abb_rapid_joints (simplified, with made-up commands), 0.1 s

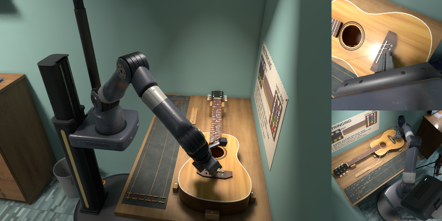R joints 38 55 59 30 65 -93, 590 -288 108, 34 31 -89, 67 -75 0, 1. Torso joints 527. Base. Camera 569 -975 816, -18 82 -54, 98 19 -4
MoveAbsJ [38.3,54.6,58.8,30.4,64.9,-92.7], v10, fine, tool0;
g_MoveTo 0.5;
Set_torso [527.2];
Set_base [0.0,0.0,0.0];

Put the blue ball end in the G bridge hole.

MoveAbsJ [38.2,55.2,59.0,30.4,64.3,-93.0], v40, fine, tool0;
g_MoveTo 0.0;
